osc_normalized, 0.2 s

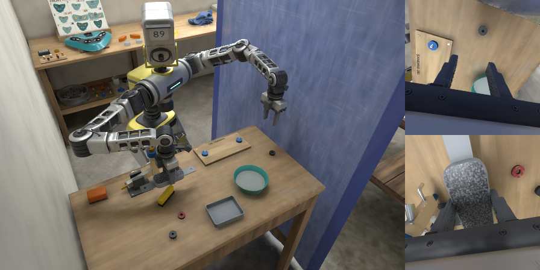R 332 -344 941, 0 -1 -100, 89 -46 1, 57. L 557 118 1030, 0 1 -100, 92 -39 0, 50. Base. Camera 870 -921 1801, -42 64 -64, 83 55 1

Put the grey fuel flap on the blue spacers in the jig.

[0.086, 0.275, -0.002, 0.005, -0.001, 0.014, 0.15, 0.000, 0.000, 0.000, 0.000, 0.000, 0.000, 0.09, 0.000, 0.000, 0.000]
